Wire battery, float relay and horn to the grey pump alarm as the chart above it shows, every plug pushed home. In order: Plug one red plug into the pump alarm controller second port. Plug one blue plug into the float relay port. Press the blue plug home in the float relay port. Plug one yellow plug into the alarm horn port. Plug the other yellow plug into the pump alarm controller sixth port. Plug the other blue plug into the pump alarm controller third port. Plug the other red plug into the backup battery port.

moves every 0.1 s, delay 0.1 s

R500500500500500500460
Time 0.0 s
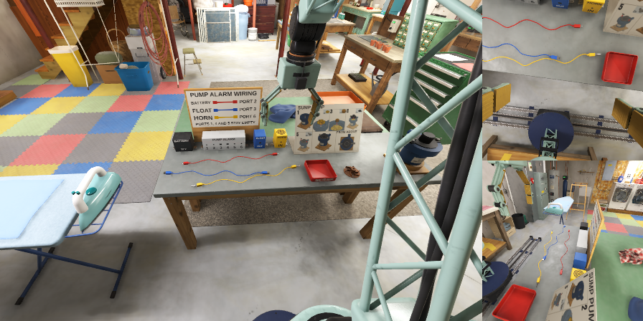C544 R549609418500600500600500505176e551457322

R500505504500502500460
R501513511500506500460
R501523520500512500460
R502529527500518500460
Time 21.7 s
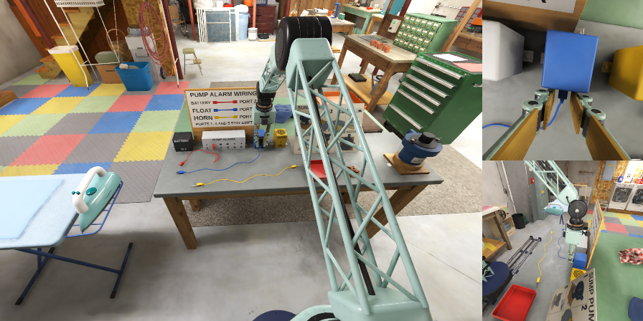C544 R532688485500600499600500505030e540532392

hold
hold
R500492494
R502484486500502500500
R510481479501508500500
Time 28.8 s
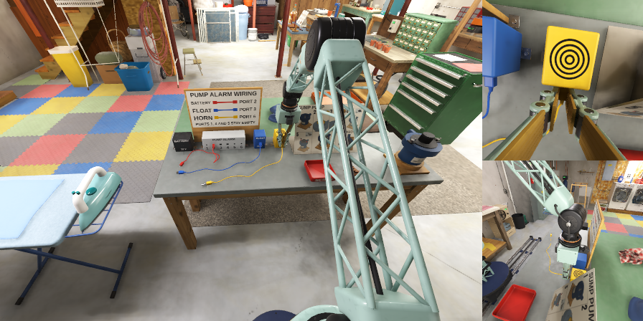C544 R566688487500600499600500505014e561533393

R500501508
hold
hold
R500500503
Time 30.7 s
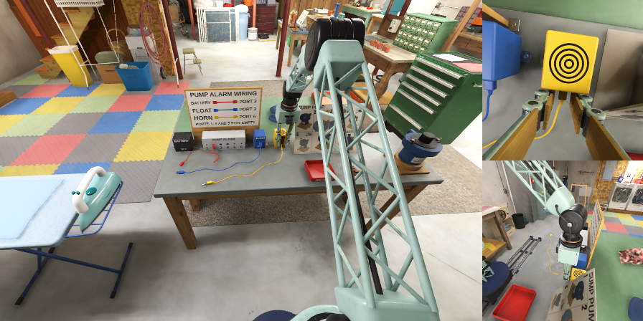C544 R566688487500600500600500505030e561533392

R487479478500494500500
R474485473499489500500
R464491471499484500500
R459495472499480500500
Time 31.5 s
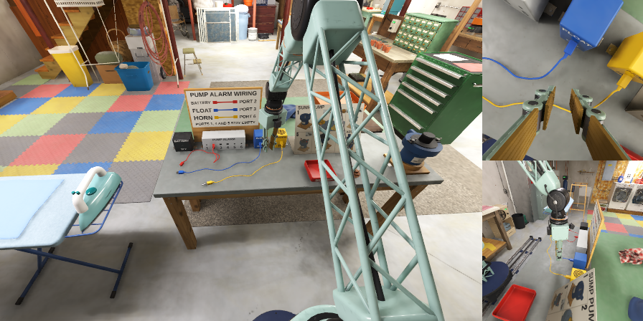C544 R539680465501600501588499548030e545512381

R456500474498479500500
R456500474498479501500
R456500474499479501500
R456501474499479501500
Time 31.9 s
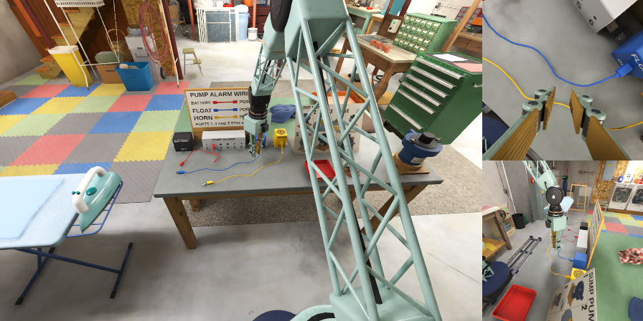C544 R520680453501600501567499574030e533507376

R457500474498479501500
R457500474498479501500
R456501474499479501500
R456500474499479501500
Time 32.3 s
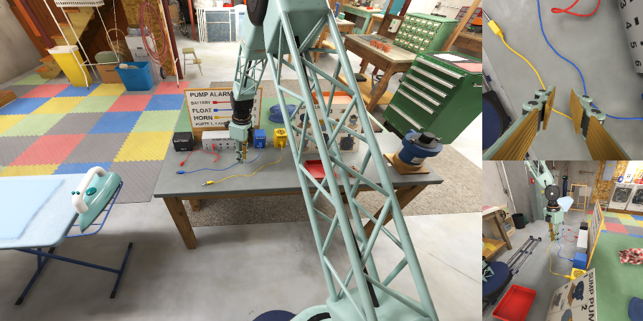C544 R500680442501600501539499592030e520503371

R457500474499479501500
R457500474499479501500
R456501474499479501500
R457503474498479501500
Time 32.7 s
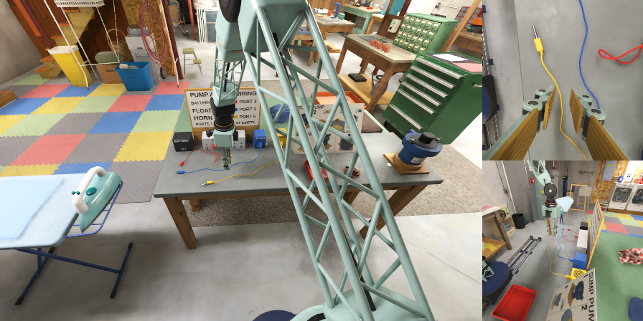C544 R481681430501600501507499600030e507501365

R460505476498479501500
R464505479499480501500
R472505484499485501500
R481504489499491501500
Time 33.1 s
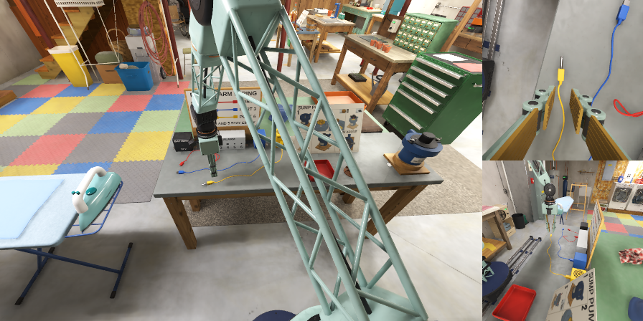C544 R464683420501600501476500597030e495501360

R491502495499496502500
hold
R500500500500500501500
hold
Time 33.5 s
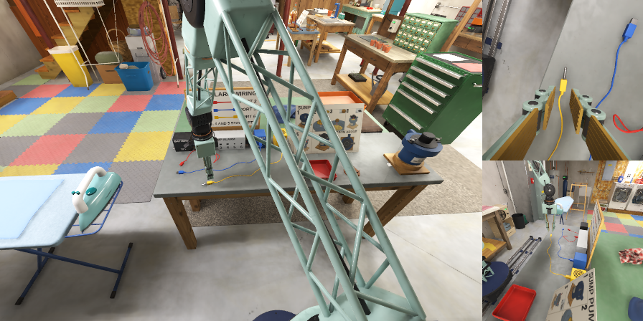C544 R460683418500600500470500595030e491502359

R500500500
hold
hold
R500512500
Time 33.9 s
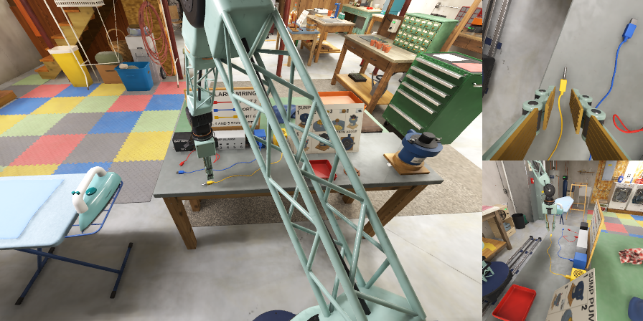C544 R460683418500600500470500595030e491502359

R501525500
R501531501
R500528500
R500521500
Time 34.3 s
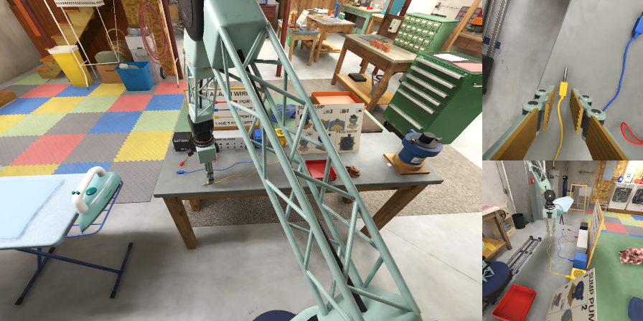C544 R460695418500600500470501595030e489510364

R500514500
R500506500
hold
hold
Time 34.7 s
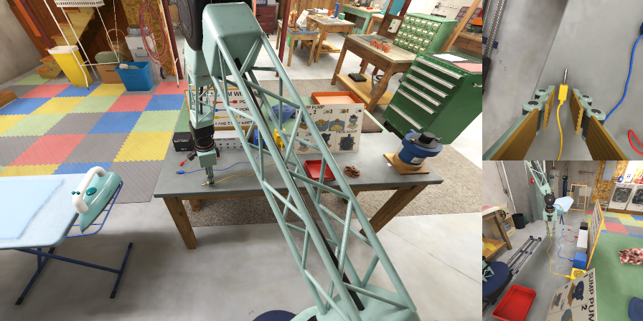C544 R460699418500600500470500595030e488512365

R500499500500500500470
R500500500
hold
hold
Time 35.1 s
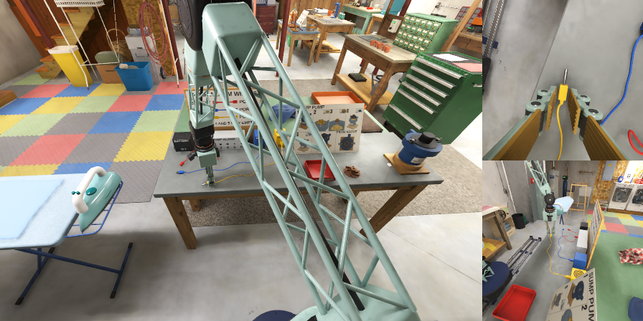C544 R460699418500600500470500595017e488512365

hold
hold
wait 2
R500490500500501500500
R502479502500503500500
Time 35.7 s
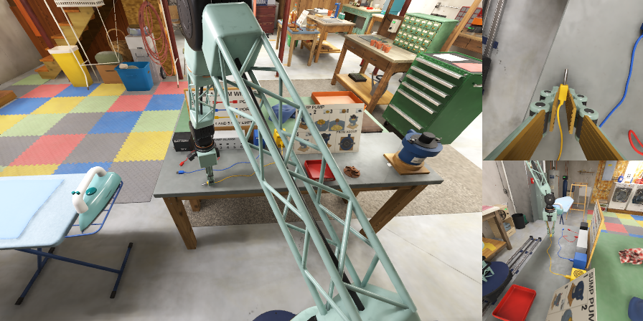C544 R460699418500600500471500596014e488512365

R508472508500510500500
R515473516499517500500
R521480523499523500500
R525487529499528500500
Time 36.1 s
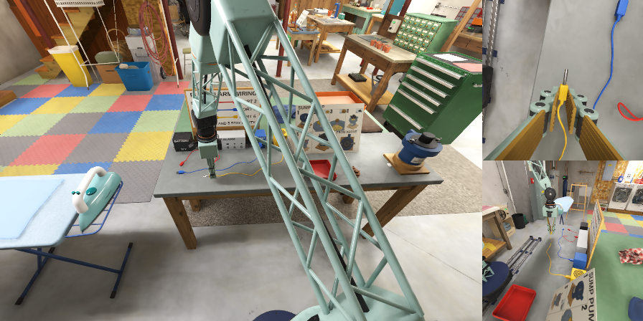C544 R465687423500600500490500599014e493506363

R527494530500530500500
R529497530500530500500
R529498530501530499500
R528500531501530499500
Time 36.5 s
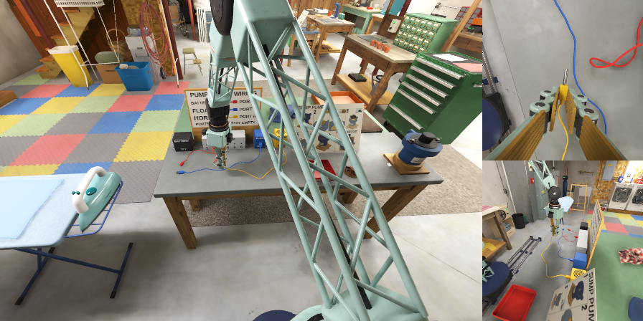C544 R477684436499600499535502594014e503507368

R527500530501529499500
R528500530501529499500
R528499530501530499500
R527500532502530499500
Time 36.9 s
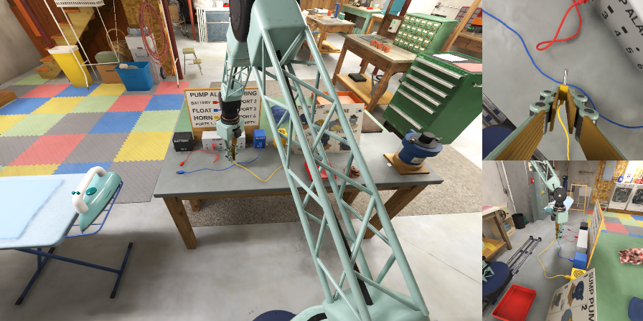C544 R490684449499600498574502568014e512511374

R525502532502529499500
R523504533501529499500
R519506533501528499500
R513509532501525500500
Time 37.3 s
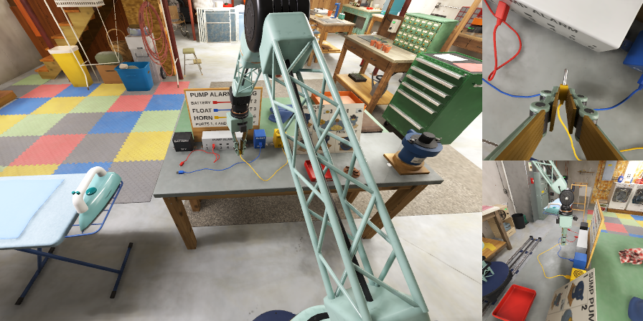C544 R501685464500600498596501528014e519518381

R506509526502517499500
R501508519503509499500
R499505509
R499501503502500500500
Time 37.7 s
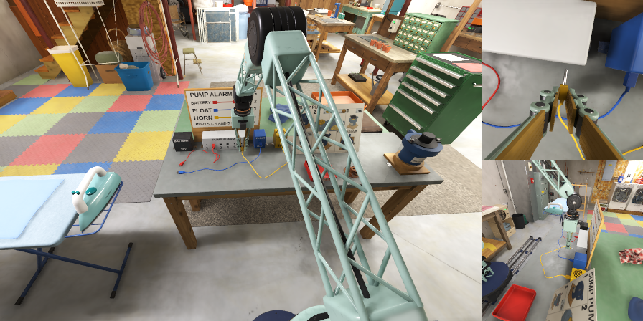C544 R503689474500600499600500505014e522528387

hold
R499500499
hold
hold
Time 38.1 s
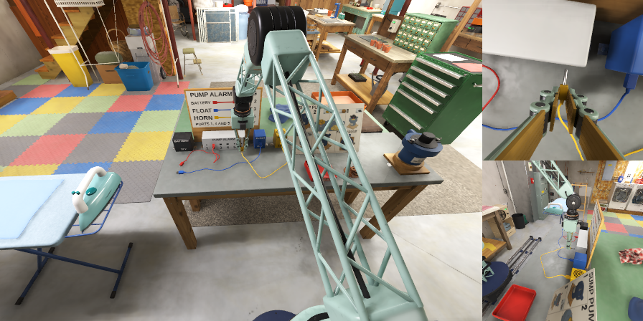C544 R503689474500600500600500505014e522527387

R499499503
R499500505
R499500507
R500500507
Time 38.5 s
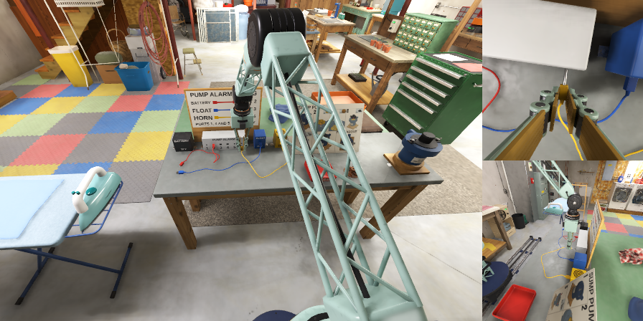C544 R503689476500600500600500506014e522528387

R500500509
R499501512
R499501513
R499500514
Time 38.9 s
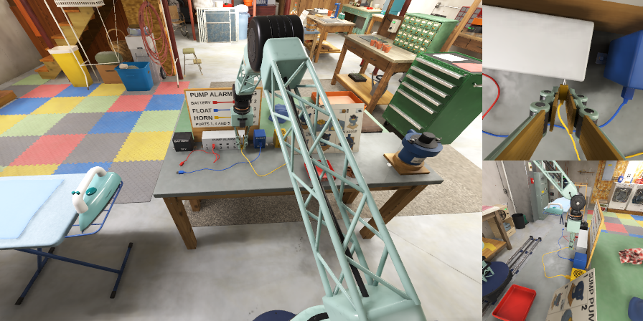C544 R503688481500600499600500505014e522533389

R499500514
R499501516
R499501512
hold
